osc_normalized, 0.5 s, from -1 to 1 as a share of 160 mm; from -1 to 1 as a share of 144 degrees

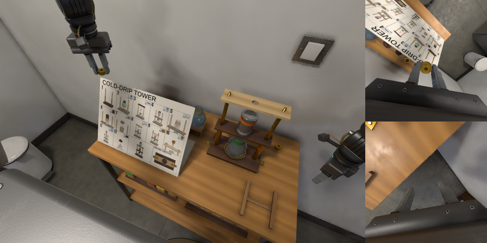R 564 -355 69, 0 0 -100, 84 -54 0, 62. L 519 485 345, 0 -1 -100, -38 92 -1, 27. Base. Head 21 49. Camera 123 29 692, 61 23 -76, 36 -93 0

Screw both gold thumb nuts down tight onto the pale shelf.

[-0.012, -0.008, 0.000, 0.000, 0.000, 0.000, -0.13, 0.008, -0.008, 0.001, 0.000, 0.000, 0.000, 1.00, 0.000, 0.000, 0.044, 0.000, 0.000]
